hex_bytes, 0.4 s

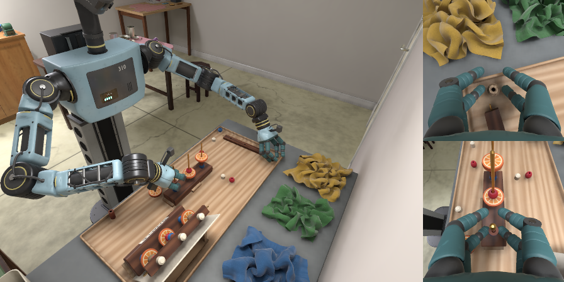R -105 643 585, 40 75 53, 80 0 -60, 14, tips 19 -15 131, 19 15 131, -19 14 131, -19 -14 131. L 290 700 770, 41 75 -52, -79 0 -61, 30, tips 19 23 131, 19 -23 131, -19 -23 131, -19 23 131. Base. Camera 736, 2 63 78, 100 -2 0

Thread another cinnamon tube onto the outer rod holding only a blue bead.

82F7F07B77EF7FE8184F08006EA80280091380280099A8168006678148008008007EC7FD814DA58007D27F380083E7E68008427E78007CA7F3800800800
